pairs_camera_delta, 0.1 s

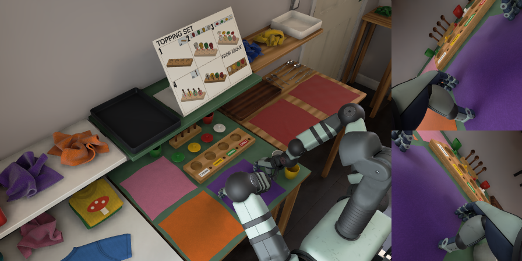R 302 199 1465, 1 73 68, -67 -50 54, 63, tips 13 1 105, 18 77 105, 3 78 105, -10 78 102. L 151 295 1366, 1 73 68, 68 50 -54, 63, tips 12 -1 104, 18 -77 106, 4 -77 105, -10 -78 102. Base. Camera 1165, -1 -73 -69

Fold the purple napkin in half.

R: position x=+0 y=+1 z=+1 rotation rx=-0.2 ry=+0.1 rz=-0.1 grip=-9 thumb thumb_x=+0 thumb_y=+4 thumb_z=+0 index index_x=+0 index_y=-6 index_z=+0 middle middle_x=+0 middle_y=-5 middle_z=+0 ring ring_x=+0 ring_y=-5 ring_z=+0 | L: position x=+0 y=+2 z=+1 rotation rx=-0.3 ry=+0.2 rz=-0.2 grip=-10 thumb thumb_x=+0 thumb_y=-6 thumb_z=+0 index index_x=+0 index_y=+4 index_z=+0 middle middle_x=+0 middle_y=+5 middle_z=+1 ring ring_x=+0 ring_y=+5 ring_z=+0
